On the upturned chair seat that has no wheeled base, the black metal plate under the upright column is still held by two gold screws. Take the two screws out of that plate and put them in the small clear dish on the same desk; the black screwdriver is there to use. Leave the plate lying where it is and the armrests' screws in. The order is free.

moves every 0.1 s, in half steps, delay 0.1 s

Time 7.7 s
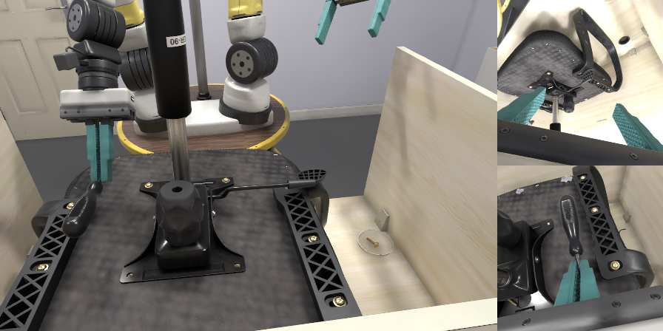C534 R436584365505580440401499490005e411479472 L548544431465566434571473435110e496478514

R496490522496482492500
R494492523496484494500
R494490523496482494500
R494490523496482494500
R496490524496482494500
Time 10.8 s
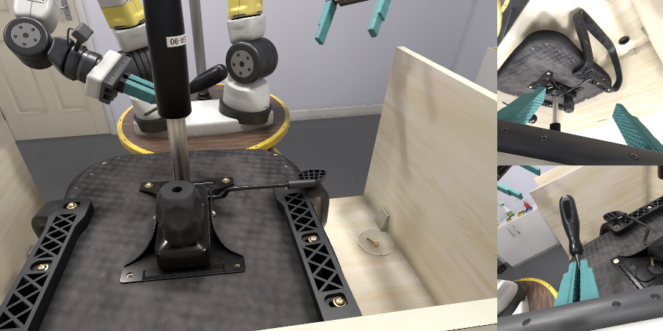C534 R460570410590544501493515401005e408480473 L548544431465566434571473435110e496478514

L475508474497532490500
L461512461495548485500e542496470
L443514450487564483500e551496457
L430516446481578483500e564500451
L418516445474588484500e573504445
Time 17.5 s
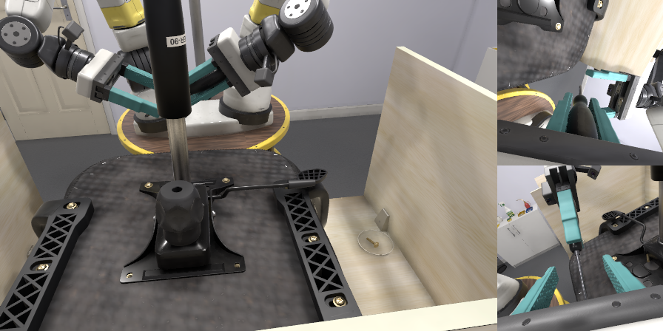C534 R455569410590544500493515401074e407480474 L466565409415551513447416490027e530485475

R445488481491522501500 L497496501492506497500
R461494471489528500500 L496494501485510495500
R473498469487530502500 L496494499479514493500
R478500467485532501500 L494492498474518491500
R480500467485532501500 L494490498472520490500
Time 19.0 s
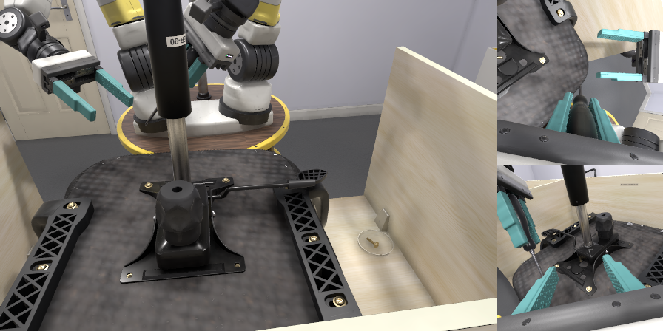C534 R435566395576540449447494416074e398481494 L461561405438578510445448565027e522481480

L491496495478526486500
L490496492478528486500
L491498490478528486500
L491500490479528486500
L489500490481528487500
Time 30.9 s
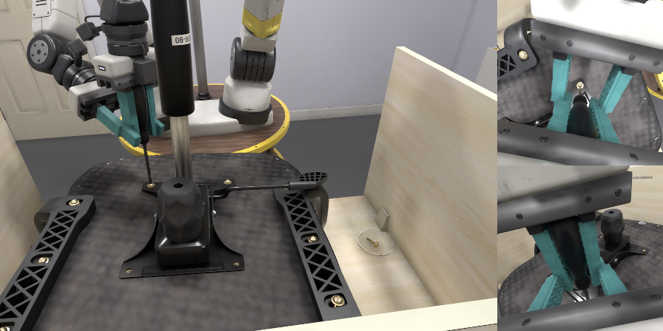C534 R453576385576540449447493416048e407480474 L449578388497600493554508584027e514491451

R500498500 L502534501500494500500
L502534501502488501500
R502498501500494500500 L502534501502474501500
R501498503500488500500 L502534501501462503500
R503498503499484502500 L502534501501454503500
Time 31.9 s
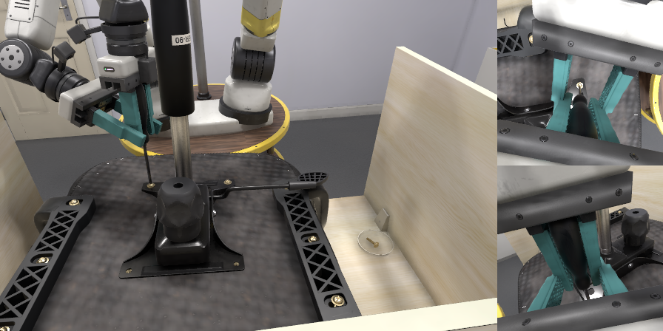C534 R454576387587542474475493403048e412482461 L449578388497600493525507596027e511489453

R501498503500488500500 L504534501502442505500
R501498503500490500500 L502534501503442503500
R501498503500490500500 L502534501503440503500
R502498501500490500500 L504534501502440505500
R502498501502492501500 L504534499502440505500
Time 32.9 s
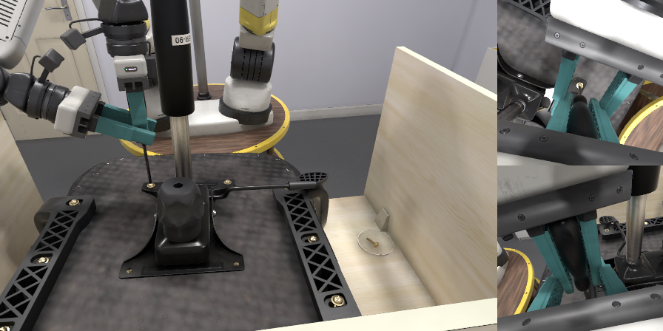C534 R454576389588544518524494403048e420490440 L449578388497600493465506593027e508488456

R498498499501504503500 L504534501503450503500
L504534501503458503500
L504530501503468503500
L504524501502478501500
L504516501502484501500
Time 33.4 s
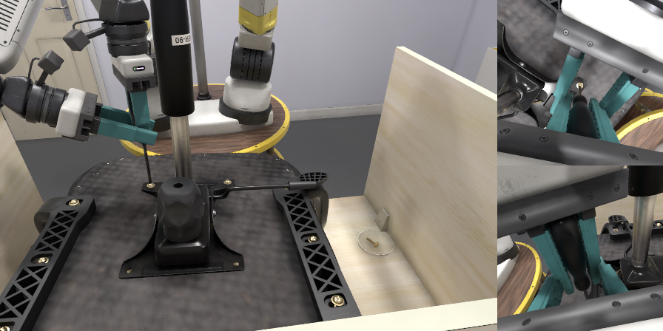C534 R454576390586545526531494405048e422492437 L449578388497600493450505587027e507487457

L504508501502486501500
L504508501502488501500
L503508503
hold
hold
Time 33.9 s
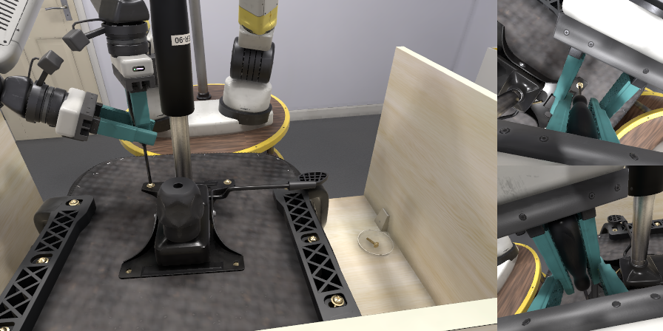C534 R454576390586545525531495405048e421492437 L449578388497600493451505587027e507487457

hold
R498498499500516500526
hold
hold
hold
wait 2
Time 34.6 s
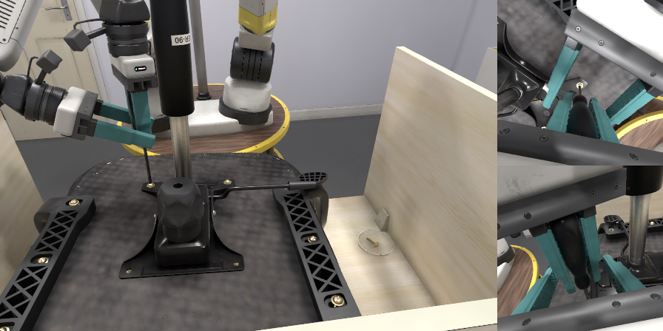C534 R454576389587544521526495404074e421491439 L449578388496600493447504585027e507487457

hold
R487490500498506499500 L503512503
R470482496498512499500 L503516503
R467482497498520499500 L501520503
R475486500501528498500 L501524503
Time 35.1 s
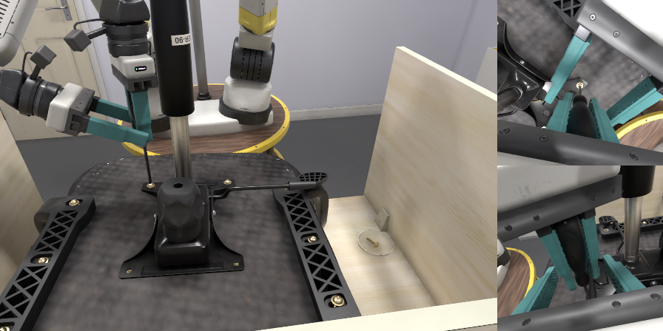C534 R450574389588544515520494402074e419489442 L449578388496600493447504585027e507487457

R482490502501534498500 L503526503502486501500
R488494504499536497500 L504526501502476501500
R492494506499536497500 L504526501504466501500
R491494507499538497500 L504526501503460503500
R490494511498538499500 L503524503501458503500
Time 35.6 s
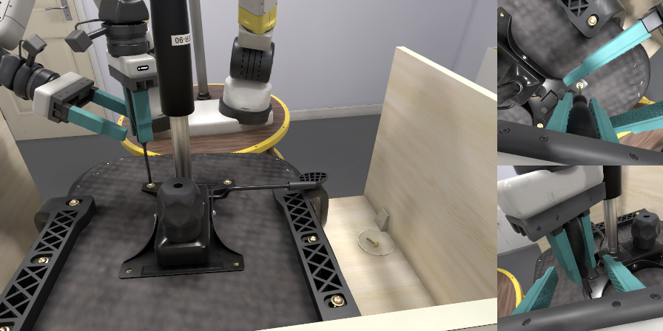C534 R445572389589542484485493401074e411482460 L449578388497600493435503576027e506487457

R485492514498538499500 L503524503502458501500
R476486519499534497500 L503522503504458501500
R469482527499530497500 L503520503503456503500
R469482527500524500500 L503520503503446503500
R477486522500516500500 L503518503503436503500
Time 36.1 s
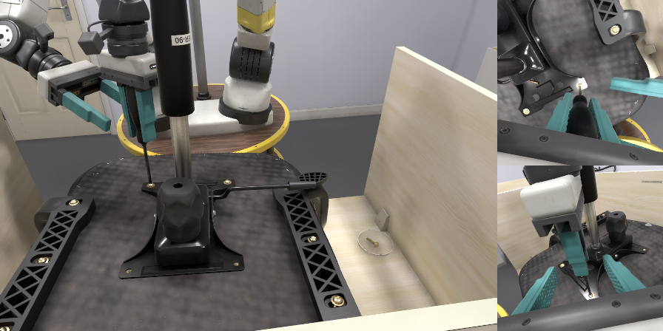C534 R440569393581540458457493410074e403480482 L449578388496600493414501552027e505486458

R488492511 L501516503505432504500
L501516503505432504500
R501498503 L503514503503432503500e495502496
L502514505503436503500
L502514505501458503500
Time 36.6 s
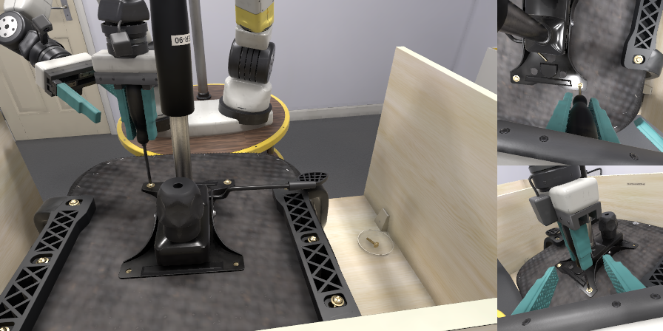C534 R437567396578540452450493414074e399480491 L449578388497600493400496494027e503485460

L501514504
hold
hold
L503500503502502501500
L502486505502506501500
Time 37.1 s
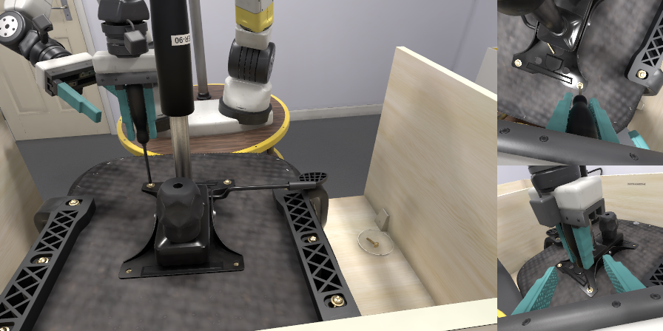C534 R437567396578540452450493413074e399480491 L449578388497600492403495476027e502485460

L507472511503512499500
L512464515501520498500
L517476519499528497500
L522492523499534497500
L524500521499538497500
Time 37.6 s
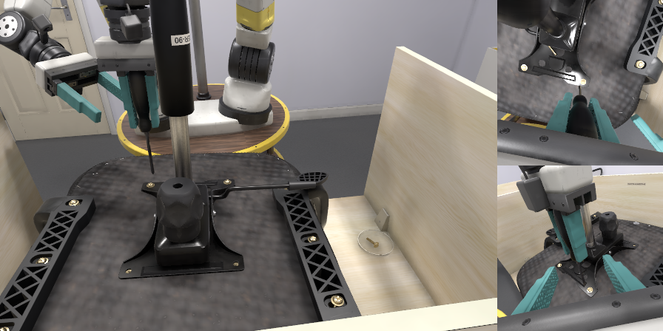C534 R437567396578540452450493413074e399480491 L451572390497600493401496491027e504484464

L524498521498538499500
L524498521499538497500
L524498521499538497500
L525500519499538497500
L526500518499536497500
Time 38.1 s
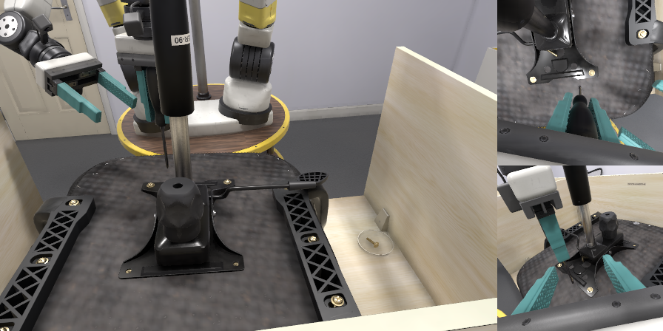C534 R437567396578540452450493413074e399480491 L458572396497600493405499530027e509482471

L524498515499536497500
L525498513499538497500
R509500503 L525498513499538497500
R520500505498498499500 L526498511499538497500
R532500505498496499500 L525498509499538497500
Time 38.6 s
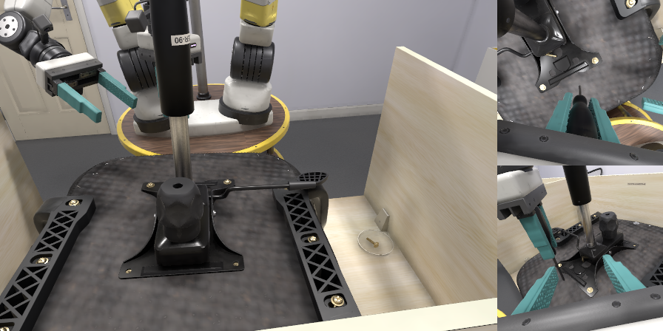C534 R437567396578540452450493413074e399480491 L464573399497600493419501558027e511481476

R541500504500494500500 L526498505499538497500
R547502506499494497500 L527498503499538497500
R552502508499494497500 L527500501499536497500
R555502507499492497500 L527500501499536497500
R553502506499492497500 L528498499499538497500
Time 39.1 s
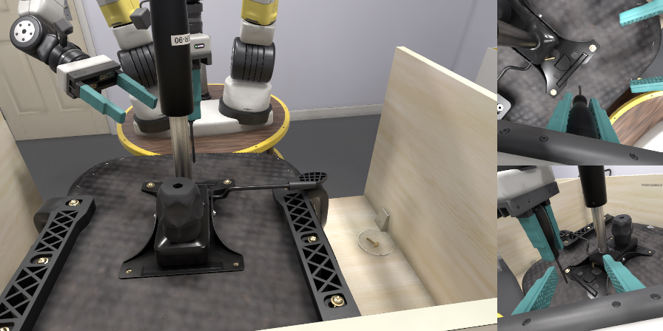C534 R449568397581538456455493411074e400480489 L471573400496600493445504583027e513480479

R553502506499492497500 L527496495499538497500
R552502508498494499500 L527496495499538497500
R552502508498494499500 L526498492497538497500
R550500507499492497500 L526498492497538497500
R545500505499492497500 L527498490499538497500
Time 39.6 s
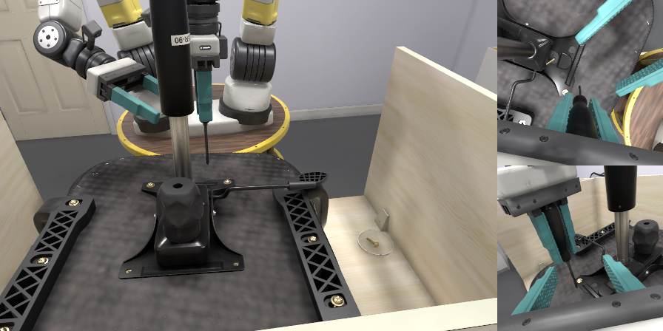C534 R463569398585537461461493408074e403479484 L478572398496600493478506597027e514480480

R539500503499494497500 L529496489499536497500
R530500504 L527496489499536497500
R521500505 L527498489499536497500
R511500504500498500500 L523502489499532497500
R503500503 L519506490499526497500
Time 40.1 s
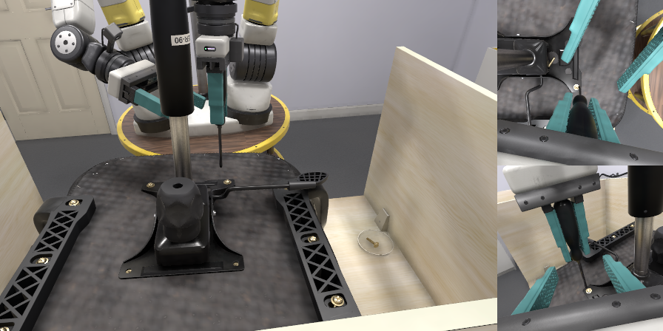C534 R473569398587535465465493407074e406479480 L486572394496600494516507598027e516481478

L510516495499516497500
L503522499
L499514502
L499504502
hold
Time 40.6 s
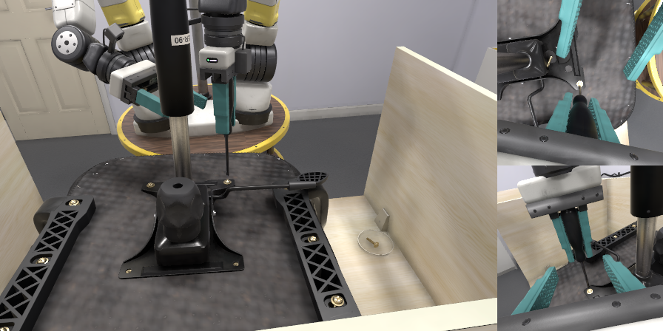C534 R473570398587535466466493406074e406479479 L488576393497600494526507596027e517481476

hold
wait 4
L499502504
L501506504
L501508503
L501508503
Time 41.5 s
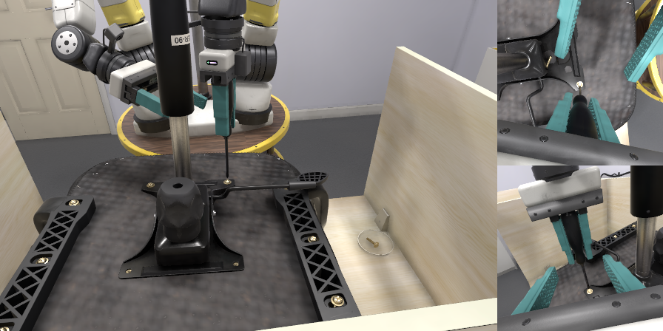C534 R473570398587535466466493406074e406479479 L488577393497600493525507596027e517481476

L499506502
L499506502
L499506502
L499506502
L501506503
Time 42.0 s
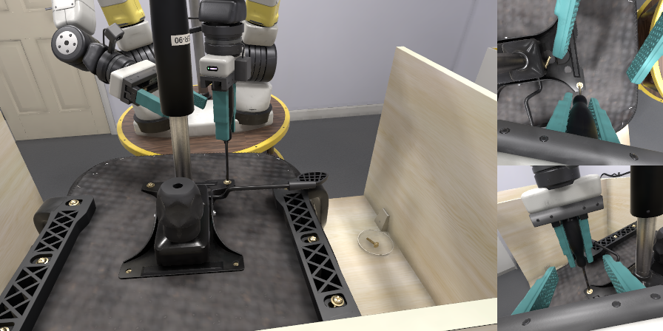C534 R473570398587535466466493406074e406479479 L488580393497600493525507596027e517482475

L501510503
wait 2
R511504498 L501508503
R524508494 L501506503
R536514487
R546518484
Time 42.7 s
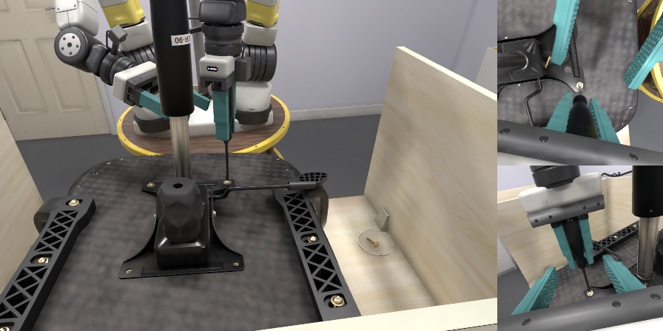C534 R475571397587535466466493406074e408479477 L488580393497600493525507596027e517482475

R554522481
R554520481
R546518484e546506459
R536514489 L501506503500500500500
R526508492
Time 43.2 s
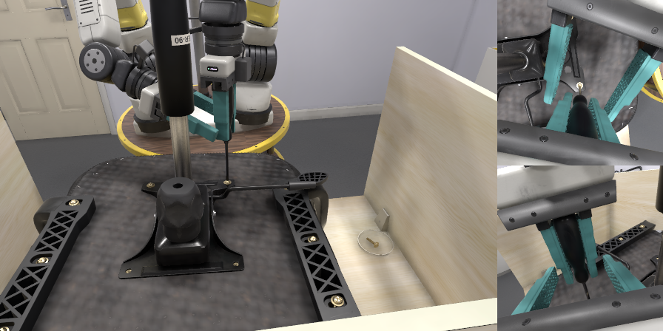C534 R489576392587535466466493406074e418480465 L488580393497600493525507596027e517482475

R517504495
hold
R502500501
hold
hold
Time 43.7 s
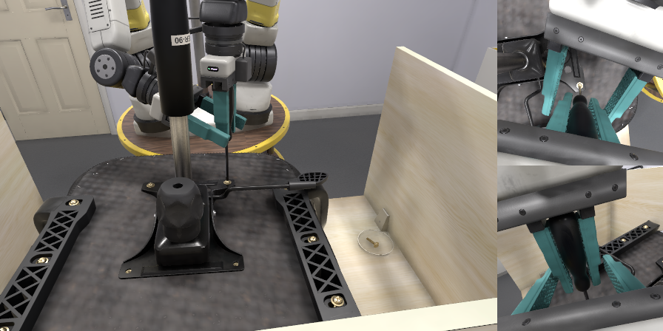C534 R493578391587535466466493406074e422481462 L488580393497600493525507596027e517482475

R499498502500500500460
R499498502500500500460
R499498502498500499460
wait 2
R501500504500500500460
R499500502500502500460
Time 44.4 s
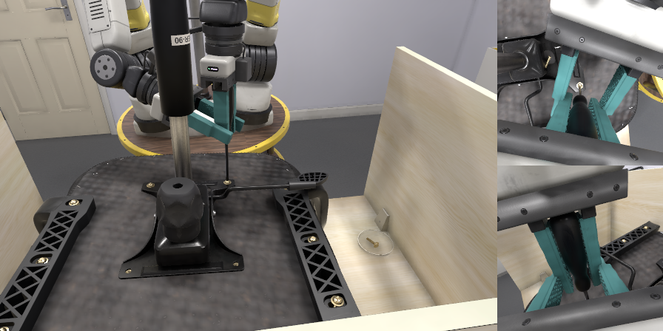C534 R493578391587535466466492406048e422481462 L488580392497600493525507596027e517482475

R499500502500502500460
R499500502500500500460
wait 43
L501514503
L501522503
L501528503
L501534503
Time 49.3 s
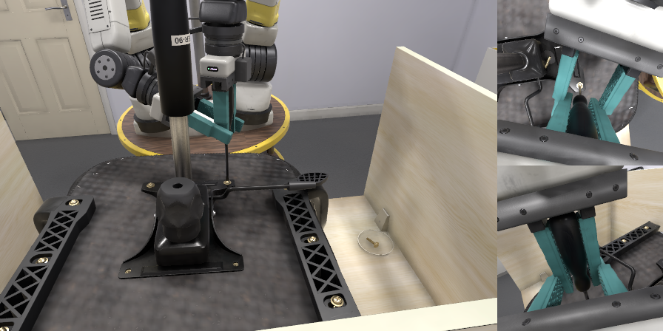C534 R493578391587535466466492406048e422481462 L488580393497600493526508596027e517482475

R500498500 L501534503502494501500
L501534503502486501500
R499498502500498500500 L501534503501474503500
R499498502500494500500 L501534503501460503500
R499498502500494500500 L501534503503450503500
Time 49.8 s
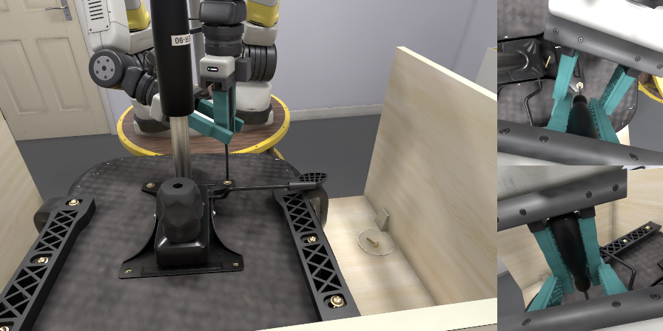C534 R493578391588535468469492405047e423481461 L488580393497600493524508597027e517482475

R500498500500496500500 L501534503502446505500
R502498501500498500500 L501534503502442505500
R503498499500502500500 L501534503502438505500
R503498499500504500500 L501534503504436506500
R501498498500502500500 L501534503504436508500
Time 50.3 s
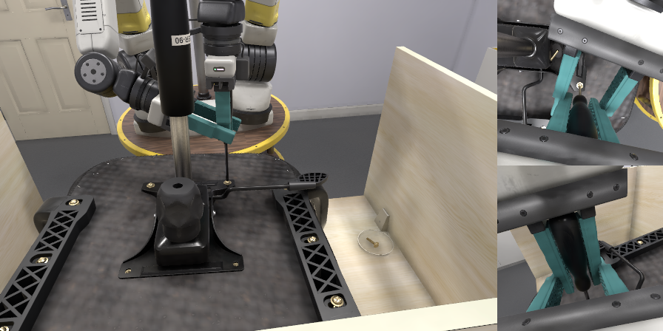C534 R493578392592536484486493401049e425483455 L487580393498600493500507600027e516481475

R500498500500502500500 L501534503504436508500
R499496502500502500500 L501534503502438507500
R500496500502504501500 L501534503504436506500
R498496499502504501460 L501534503504438506500
R498496499501500498460 L503534503504440508500
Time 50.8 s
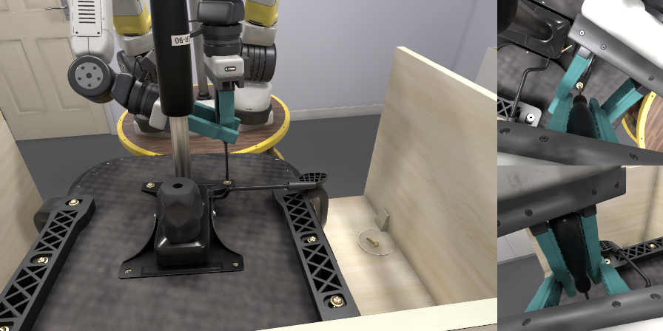C534 R493578393593538496499493400052e427485451 L487580393498600493467506594027e516481475

R497496501501500498460 L503534503504442508500
R496496499500500500460 L501534503502444505500
R497498501502500501460 L501534504502444505500
R500498500502500501460 L501534504502444505500
R500498500501502503500 L501534504502444505500
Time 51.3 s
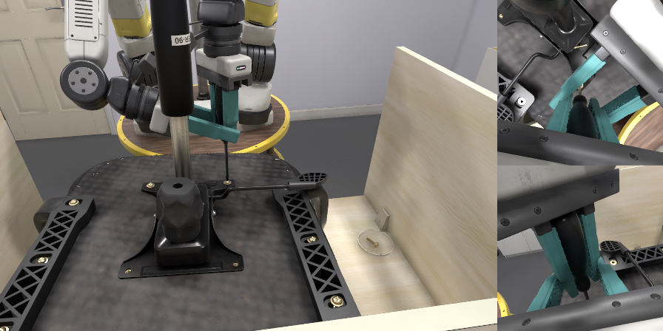C534 R493578393592537509512493401049e429487446 L487580392498600493439504579027e515481475

R500498500501506503500 L501534504502452505500
L499534504503462503500
R504498501502512501460 L499530504502476501500
R504498501502512501460 L499524504502486501500
R504500499501510503460 L499516504503492499500
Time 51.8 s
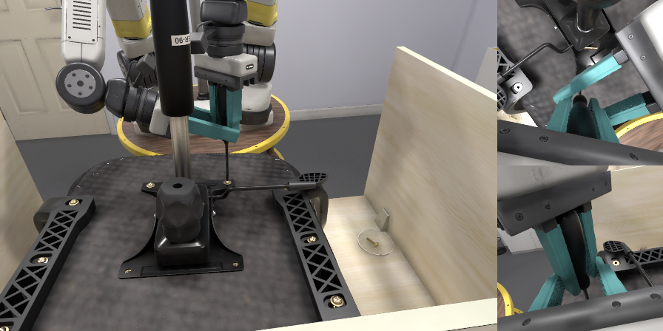C534 R492578393592537513516493402046e430488444 L488580392496600493423502564027e515481476

R504500501501508503460 L499508504503496499500
R504500501501508503460 L498508506501496498500
L498508506
hold
hold
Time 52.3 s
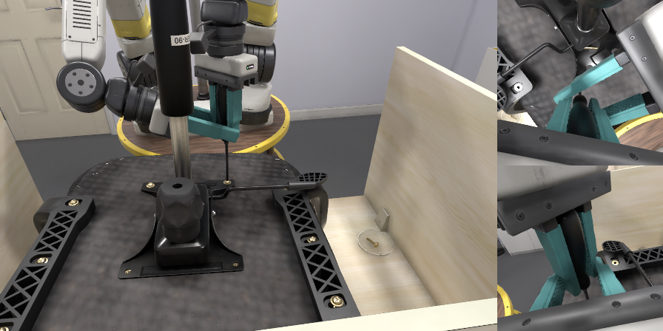C534 R493578393592537511515493401044e429487445 L488580392496600493423501564027e515481476

hold
R504500501501508503530
hold
hold
hold
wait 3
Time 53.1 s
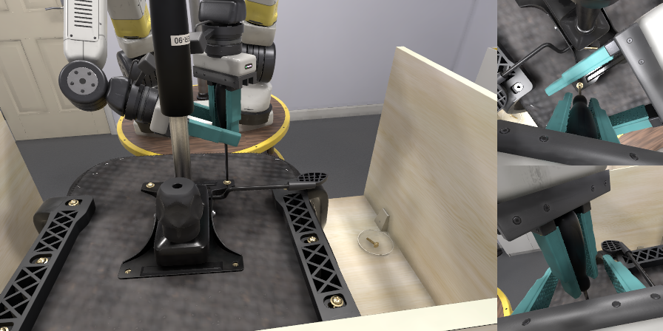C534 R493578393592538509513494401074e429487446 L487580392497600492423503564027e515481476

hold
R496498501
R482492502500502500500 L501512504
R463484502501506498500 L501516504
R441474500500510500500 L501520504
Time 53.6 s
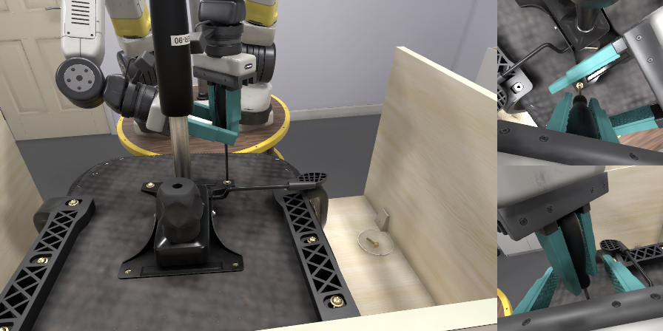C534 R490577393592538508511494401074e428486447 L487580392497600493423503564027e515481476

R422470500499514502500 L501524504502494501500
R407476505502520505500 L501526504502486501500
R400486511506526508500 L501526503503476503500
R398494513507532511500 L501526503503466503500
R400498513506532513500 L499526504503460503500
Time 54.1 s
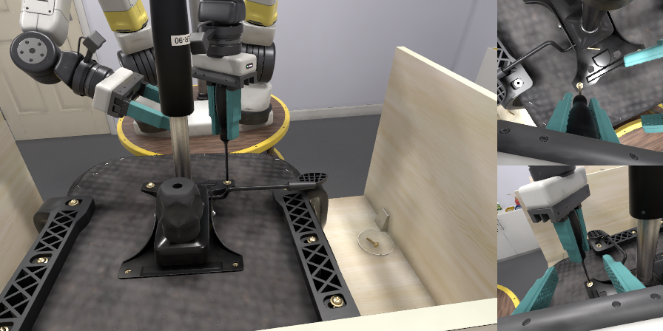C534 R467571394590542491491496400074e415482461 L487580392497600493418502557027e515481476

R401500516507532515500 L499524504503458503500
R403502516507532515500 L501522504502458505500
R409502517508530513500 L501522504502458505500
R421500514506528513500 L501520504502456505500
R441500511505520510500e472506562 L499520502504446506500
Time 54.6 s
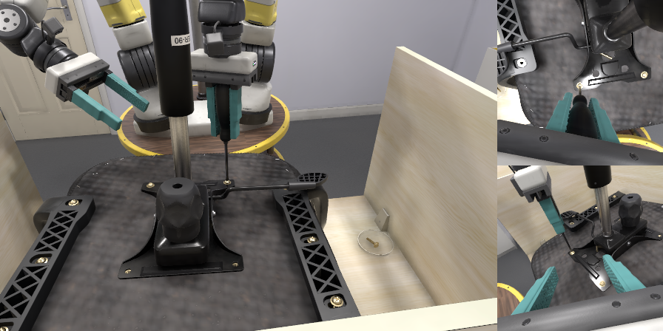C534 R441572398578554468462500407074e402480485 L487580392498600492403500525027e514481476

R461498507504512506500 L499518502504434506500
R482500504501506503500 L499516504504422506500
L501516504504414508500
L501514504504410508500
R501498503 L499514504504410508500
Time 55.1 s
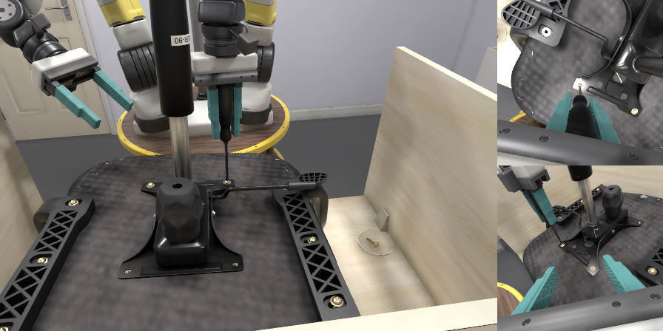C534 R433572399573557463454500411074e398481494 L488580392497600493409495459027e513481476

L499512504504412508500
L499510504504412508500
L499510504502412507500
L499508504502412507500
L499508502504412508500
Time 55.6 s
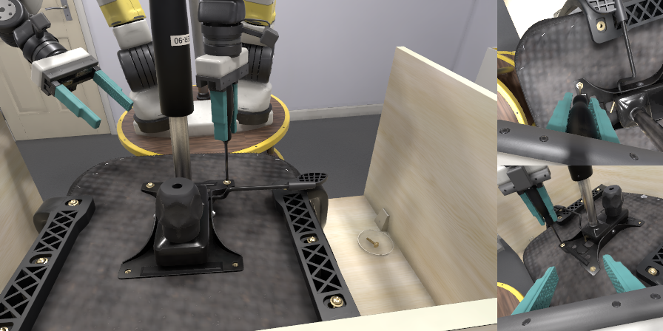C534 R433572399573557463455500411074e398481494 L488579392498600493468493405027e512481476

L499506502504414508500
L499506502502422507500
L499506504500434506500
L499506502501460504500
L499506502499486502500
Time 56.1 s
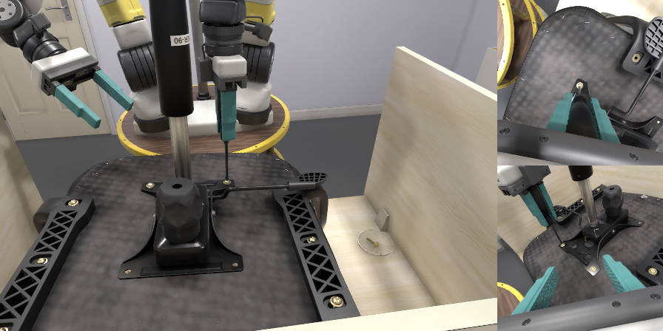C534 R433571399573557463455500411074e398481494 L488579392497600494538495407027e511481476

hold
hold
L501498503
L501492503499502502500
L501490503498522499500
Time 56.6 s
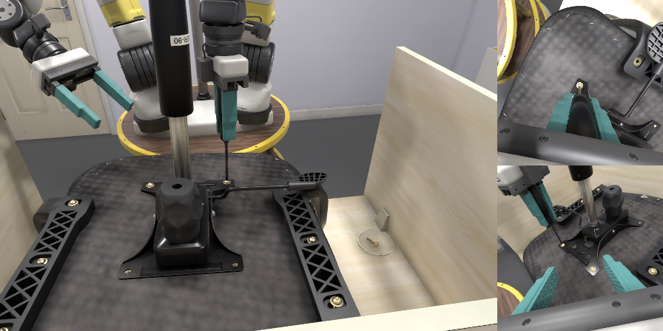C534 R433572399573557463455500411074e398481494 L488579392497600494538495408027e511480476

L501492504497548497500
L501496503498574495500
L502498501498594495500
L502498501498604493500
L499498502496606492500
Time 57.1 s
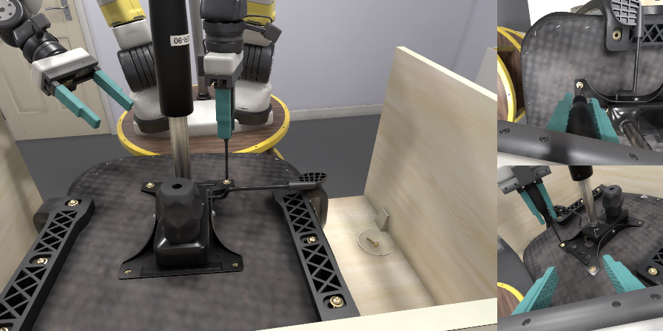C534 R433572399573557463455500411074e398481494 L488578392497600494467493406027e512481476

L499498502496606494500
L499498502496604494500
L499498502496604494500
L501498503496606492500
L499498502496606492500
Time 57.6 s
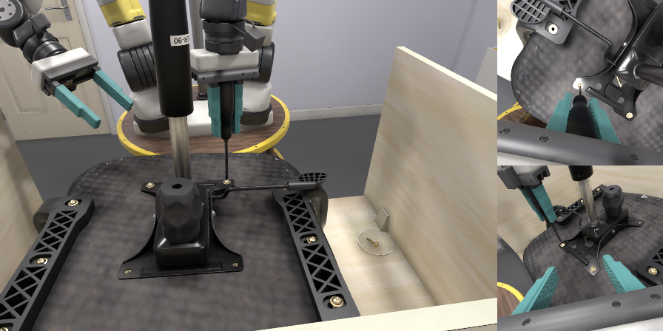C534 R433572399573557463455500411074e398481494 L488578392496600493406494466027e513481476

L499498502496606492500
L499498502496606492500
L501498503496606492500
L501498504496606492500
L501498504498606493500
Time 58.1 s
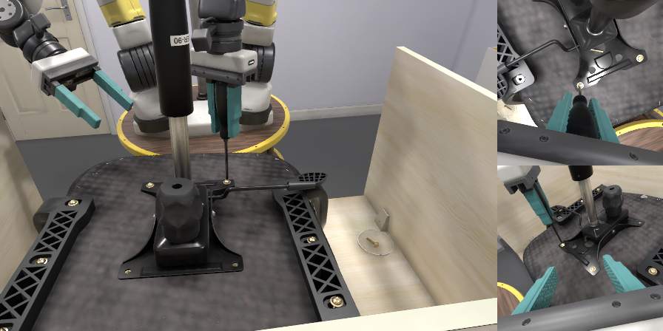C534 R433572399573557463455500411074e398481494 L487578392497600493421502561027e514481476

L499498504498606495500
L499500502496606494500
L501500504496606494500e512504496
L501498504496606492500
L503498503496606492500
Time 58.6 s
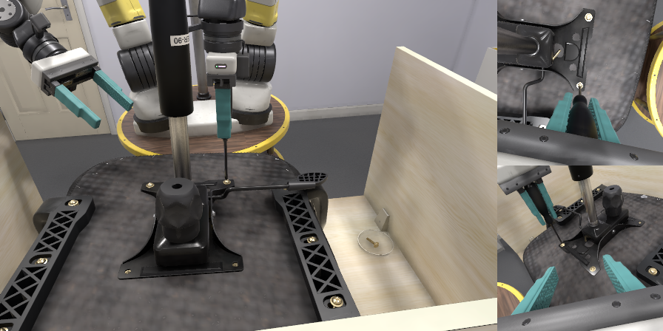C534 R433572399573557463455500411074e398481494 L487578392497600494519507598027e516481476

L501498503496606494500
L501498503496604494500
L501498504496602494500
L501498504498584495500
L501498503498562495500
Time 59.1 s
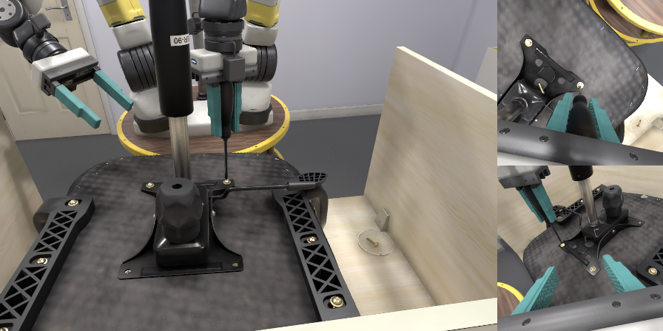C534 R433572399573557463455500411074e398481494 L487578393496600493587506549027e518482476

L502500501499534497500
L501502503
L501506503500502500500
L499508502500496500500
L500504500499476502500
